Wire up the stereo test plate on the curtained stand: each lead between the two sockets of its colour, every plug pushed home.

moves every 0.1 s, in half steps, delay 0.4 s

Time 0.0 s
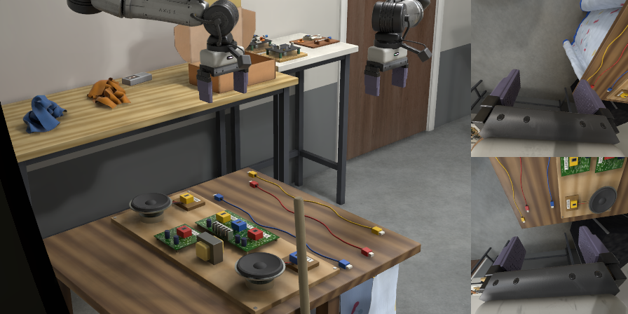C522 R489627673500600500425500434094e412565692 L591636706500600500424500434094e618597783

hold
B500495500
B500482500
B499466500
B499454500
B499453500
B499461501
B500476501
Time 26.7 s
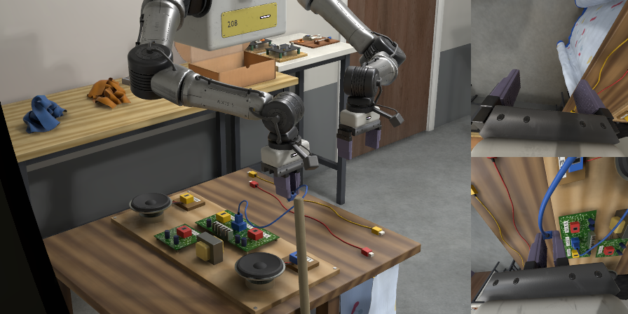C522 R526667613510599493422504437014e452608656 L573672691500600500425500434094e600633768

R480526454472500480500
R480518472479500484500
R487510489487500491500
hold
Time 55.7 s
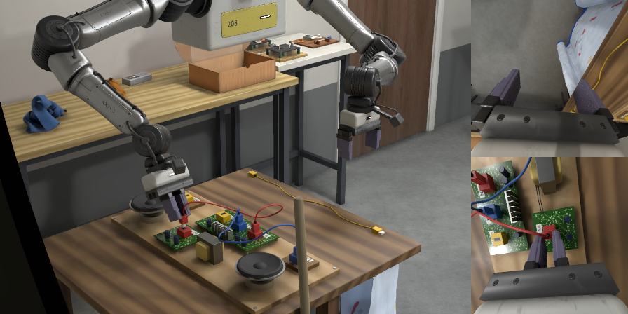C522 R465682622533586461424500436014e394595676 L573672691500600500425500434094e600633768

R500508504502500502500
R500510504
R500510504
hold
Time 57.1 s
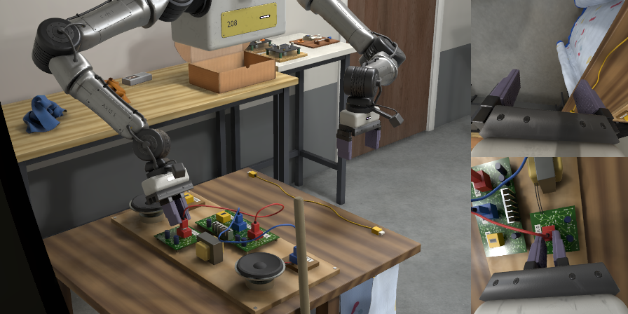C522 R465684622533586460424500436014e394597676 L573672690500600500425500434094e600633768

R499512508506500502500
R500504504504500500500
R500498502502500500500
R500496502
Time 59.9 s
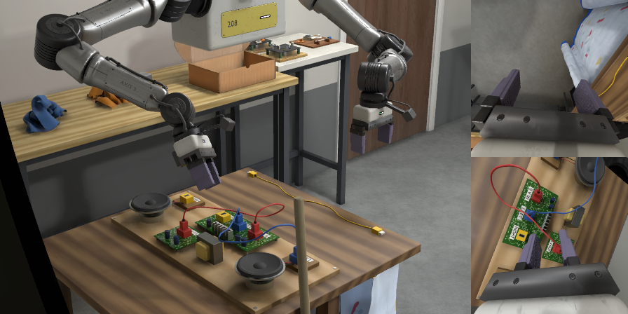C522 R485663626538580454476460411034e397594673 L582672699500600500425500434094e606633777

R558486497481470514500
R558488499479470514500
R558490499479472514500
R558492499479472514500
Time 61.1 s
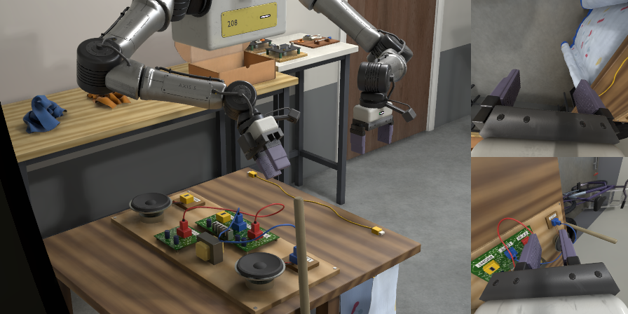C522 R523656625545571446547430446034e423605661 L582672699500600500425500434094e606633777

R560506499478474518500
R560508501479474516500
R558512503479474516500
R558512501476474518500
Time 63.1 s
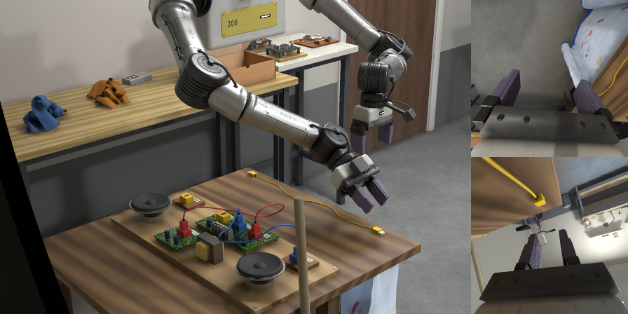C522 R575680626553554435581490558034e479615662 L582672699500600500425500434094e606633777

hold
hold
R500504500500500500491
R500512500
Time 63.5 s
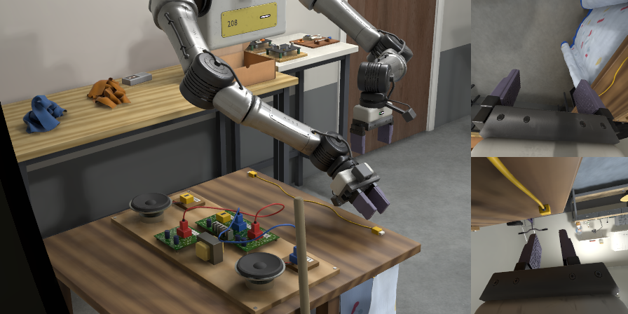C522 R575682627554553434577500563034e481615662 L582672699500600500425500434094e606633777

R502524502
R502534502
R502536500
R500530500
R500520500
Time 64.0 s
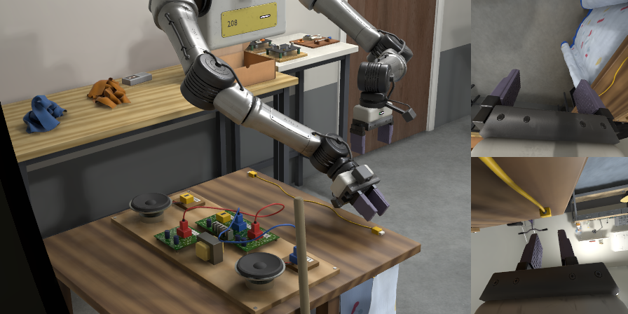C522 R575684627554553434577500563025e481617663 L582672699500600500425500434094e606633777

R500512500
R500506500
hold
hold
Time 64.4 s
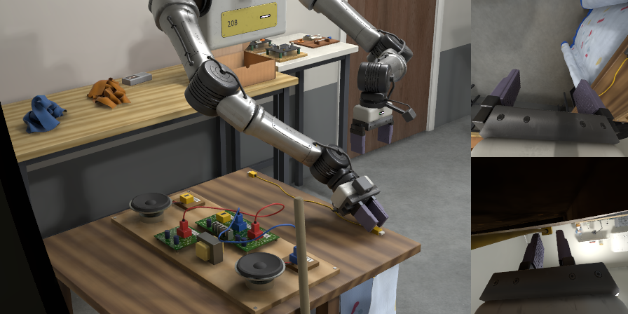C522 R576691627554553434577500563025e483621666 L582672699500600500425500434094e606633777

R500502500500500500475
hold
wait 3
R498502500500500500500
hold
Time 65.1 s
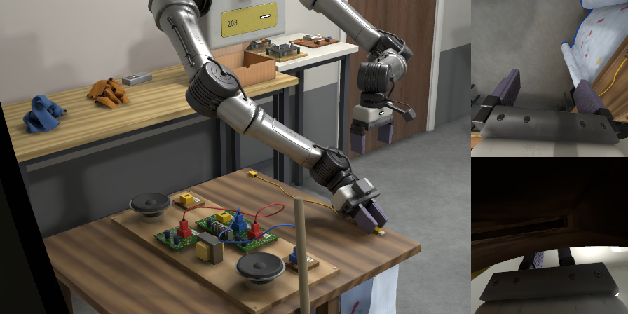C522 R576692627554553434577500564025e483621666 L582672699500600500425500434094e606633777

hold
R498498500
R498492500
R496478500502502498500
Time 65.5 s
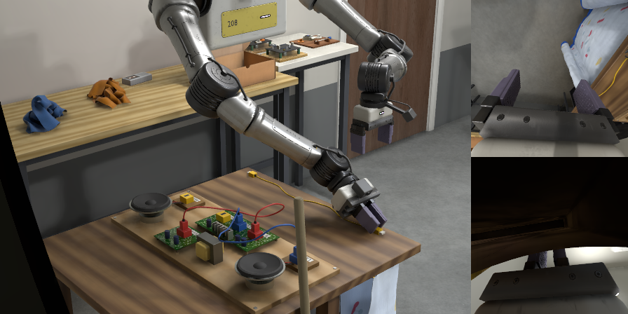C522 R576692627554553435577500564014e483621666 L582672699500600500425500434094e606633777

R494466499506504495500
R490458499513510489500
R488454501519516484500
R482456502524520480500
R478456502524522478500
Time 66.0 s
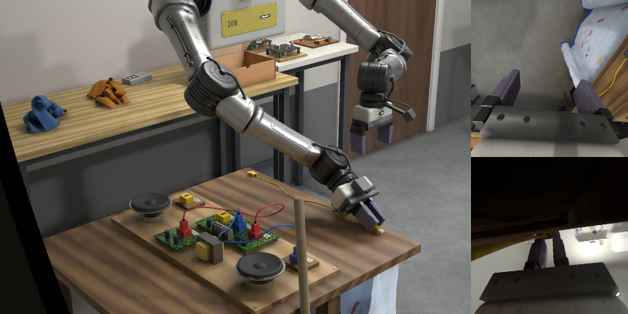C522 R575689627554553435578498563014e481619664 L582672699500600500425500434094e606633777

R476458504524522478500
R474462504524522480500
R469464505524522480500e461482487
R467466507524522480500e459486488
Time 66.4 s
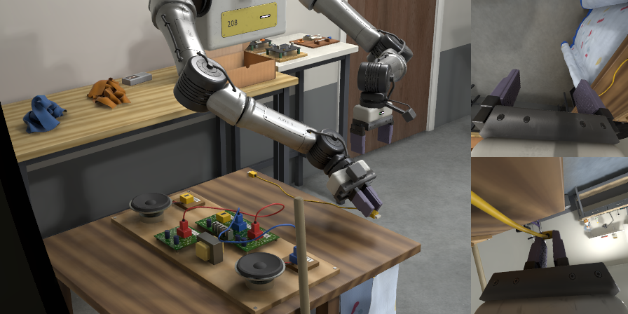C522 R572680627553556436583483553014e476616661 L582672699500600500425500434094e606633777

R465468507524522480500
R463474509524524480500
R461476509524524480500
R459478511524524480500
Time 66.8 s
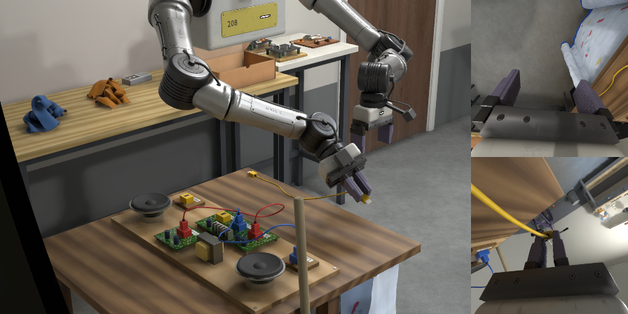C522 R565671628551559438586459532014e465612658 L582672699500600500425500434094e606633777

R457480510524524480500
R457484510522524482500
R455486512522524482500
R455488512524524482500
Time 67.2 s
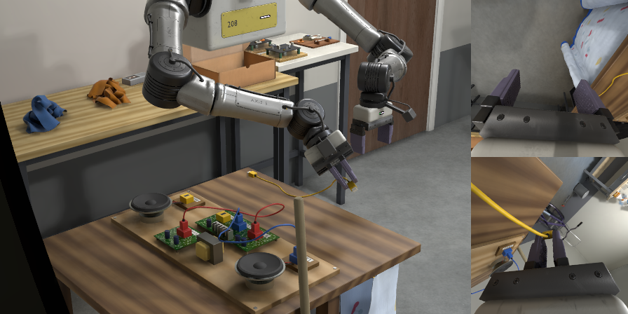C522 R557665630550563440582443508014e455612657 L582672699500600500425500434094e606633777

R453492514524526482500
R453494514522526482500
R453496514522526482500
R453498512522526482500
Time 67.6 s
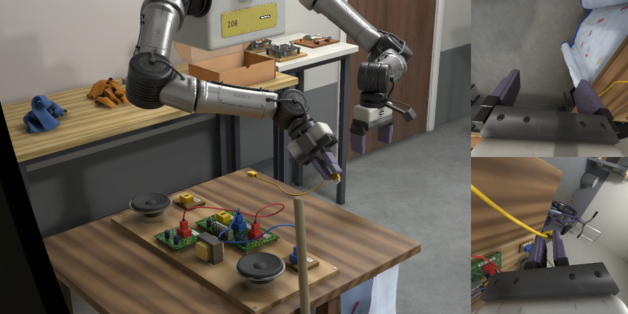C522 R548661633548566442572432483014e444612658 L582672699500600500425500434094e606633777

R453500514522526482500
R453502514522526482500
R453504514521526484500
R453506512521528484500
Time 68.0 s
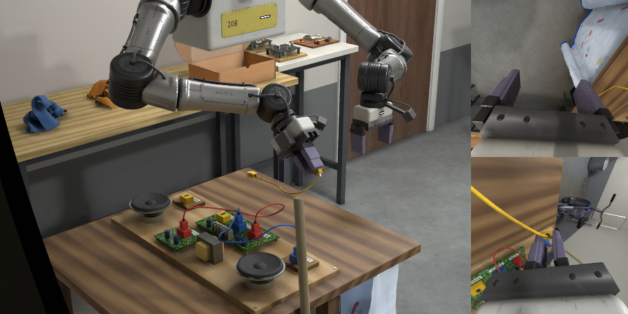C522 R537660636546569444556429459014e434613660 L582672699500600500425500434094e606633777

R453508512521528484500e461490511
R455508514521528484500
R455510512521528484500
R455512512519528484500
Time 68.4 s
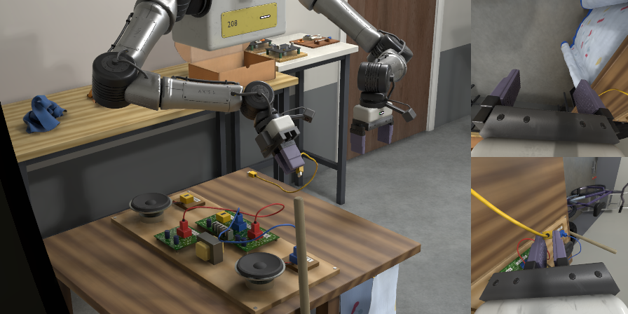C522 R527660639545572446537431438014e425613663 L582672699500600500425500434094e606633777

R453514510519528484500
R455514510519528484500
R455516508521528486500
R457516508519528486500
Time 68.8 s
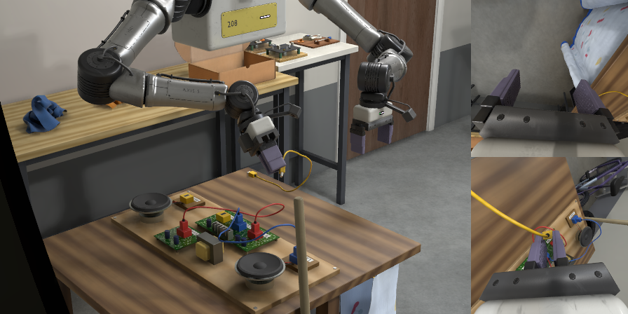C522 R517662642542575449513439422014e416611665 L582672699500600500425500434094e606633777

R459518507519530486500
R457518504519530486500
R460518503519530486500
R460520501519530486500
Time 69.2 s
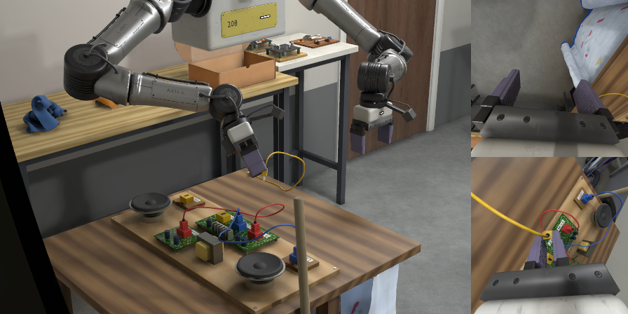C522 R507665644541577451489451413014e408609669 L582672699500600500425500434094e606633777

R462520497519530486500
R464520493519530486500
R467520489519532488500
R469520485517532487500
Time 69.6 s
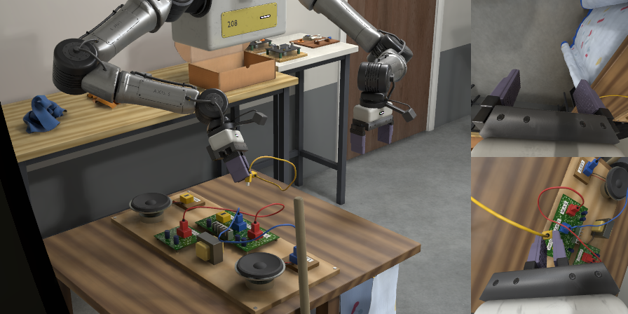C522 R499669645539579453468464412014e404607671 L582672699500600500425500434094e606633777

R473516484517532487500
R477512482517532487500
R485510485515526489500
R493506489511520493500
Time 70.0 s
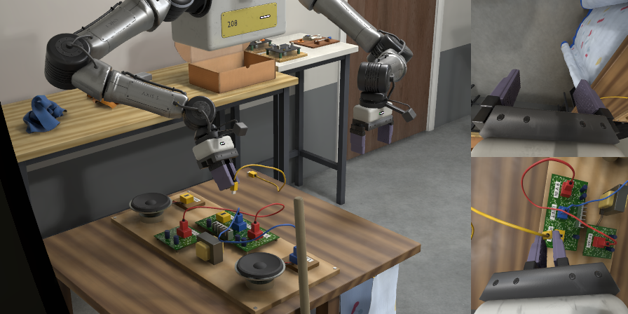C522 R492673643537582456445481419014e400604673 L582672699500600500425500434094e606633777

R499502494506512495500
hold
hold
hold
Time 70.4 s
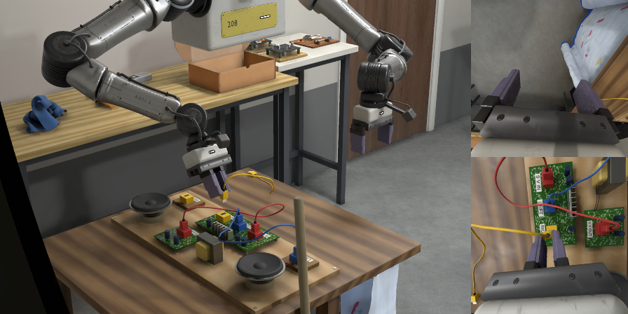C522 R487677639534584459426497433014e398604674 L582672699500600500425500434094e606633777

hold
R500510500
R500520502
R500522502
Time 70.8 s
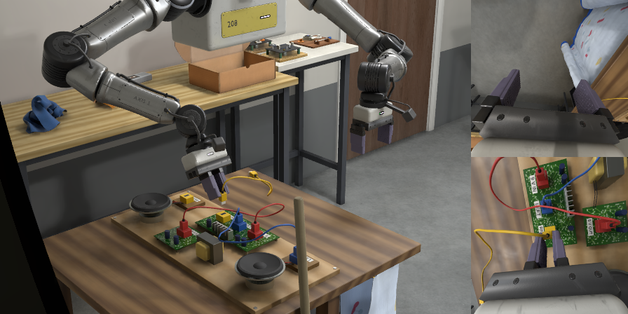C522 R487677639534585459423500436014e398604674 L582672699500600500425500434094e606633777

R498520500
R498516500
R500512500
R502510500
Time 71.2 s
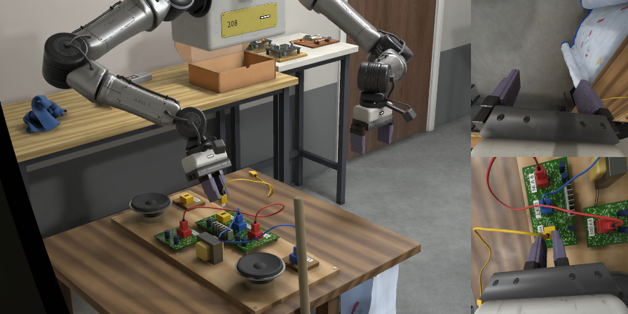C522 R487679639535585459423500436014e399605674 L582672699500600500425500434094e606633777

R502508500502500502500
R500506502
R498506504
R498508504
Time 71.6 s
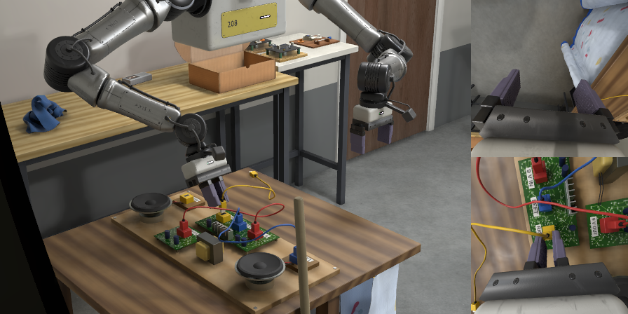C522 R486682639534585459423500436014e399607674 L582672699500600500425500434094e606633777

R498510506
R498510506
hold
R498510506504500502500
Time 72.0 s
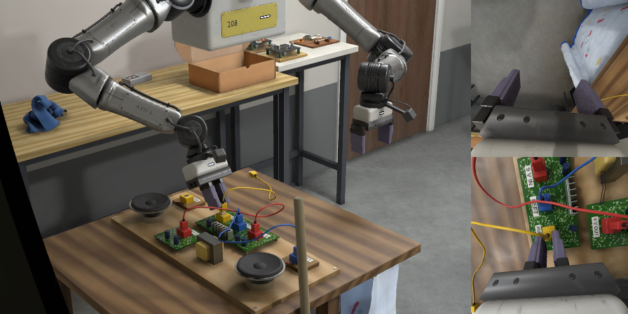C522 R487683639534585459423500436014e400607674 L582672699500600500425500434094e606633777

hold
hold
R497516508
R497522510504500502500
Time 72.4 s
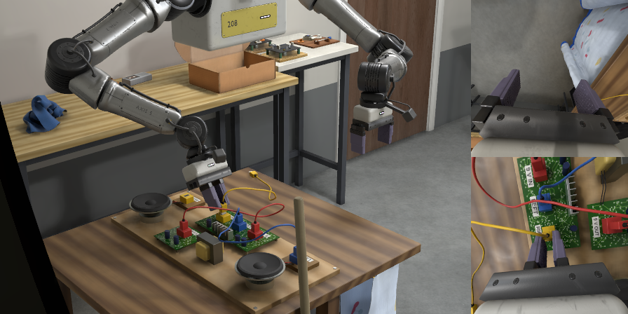C522 R487684639534585459423500436014e400608674 L582672699500600500425500434094e606633777

R497530510
R497536510506500504500
R497540514507500507500 L502502504
R497544516
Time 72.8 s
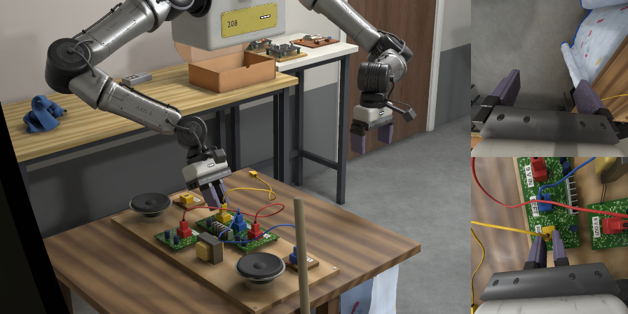C522 R487684639534584459424500436014e400608675 L582672699500600500425500434094e606633777

R497542516
R497536516
R497524510508500505500
R498512506506500502500
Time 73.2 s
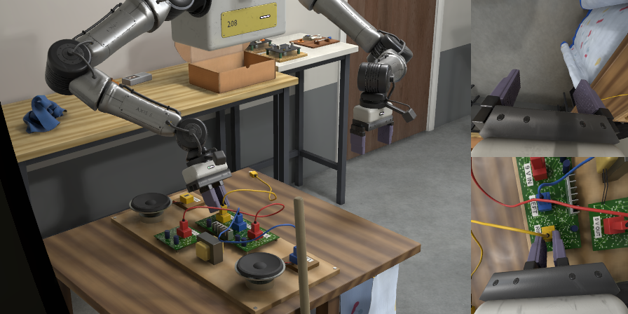C522 R487685639534584459424500436014e400609675 L582672698500600500425500434094e606633777

R498504502502500500500
R500498500
R500496500
hold
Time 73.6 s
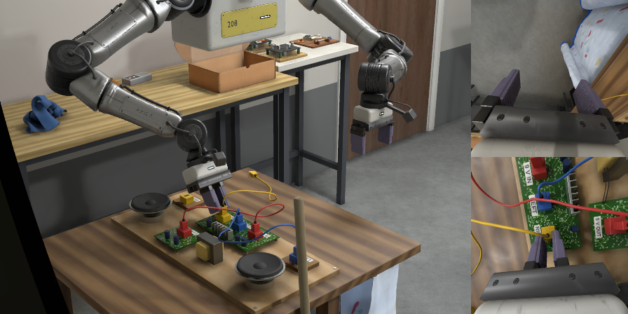C522 R487685639534585459424500435014e400609675 L582672699500600500425500434094e606634777

hold
hold
R500498500500500500510
R500500500500500500511
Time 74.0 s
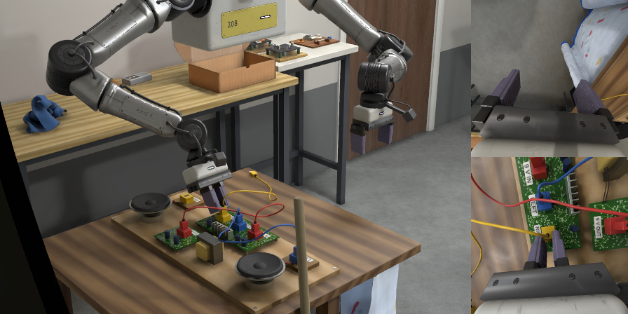C522 R487685639534585460424500435014e400609675 L582672699500600500425500434094e606634777

hold
Re502494496
hold
R498500500500500500509
R496494506
R493482511
